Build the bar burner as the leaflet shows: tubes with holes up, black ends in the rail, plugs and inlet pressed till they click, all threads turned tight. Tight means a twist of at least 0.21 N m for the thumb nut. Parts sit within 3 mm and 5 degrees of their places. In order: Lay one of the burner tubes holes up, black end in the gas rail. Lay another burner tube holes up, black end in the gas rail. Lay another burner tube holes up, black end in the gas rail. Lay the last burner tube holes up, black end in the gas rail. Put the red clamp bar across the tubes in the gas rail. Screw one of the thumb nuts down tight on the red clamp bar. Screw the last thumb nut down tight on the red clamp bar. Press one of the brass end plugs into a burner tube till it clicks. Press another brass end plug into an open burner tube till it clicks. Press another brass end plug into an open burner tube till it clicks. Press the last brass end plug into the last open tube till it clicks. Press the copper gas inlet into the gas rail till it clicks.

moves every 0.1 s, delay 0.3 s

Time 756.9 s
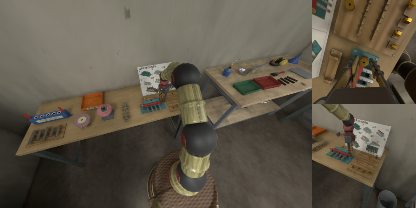C551 R518694421500600500579500439035e530563335

R501498499500445500500
R500498499500445500500
R500498499500445499500
R500499499500445499500
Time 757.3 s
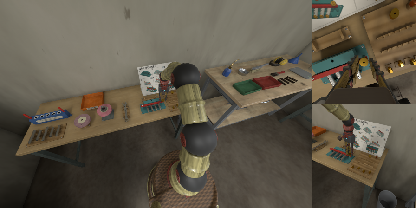C551 R518694421500600500598500517035e530563335

R500498499500445500500
R500498499500445500500
R500498499500445500500
R500498499500445500500
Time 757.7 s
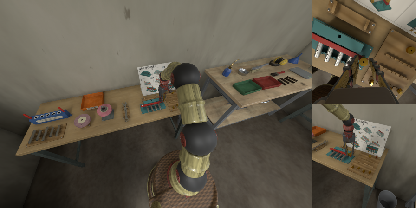C551 R518694421500600500554500584035e530563335

R500498499500445500500
R500498499500445500500
R500499499501445500500
R500498499501445500500
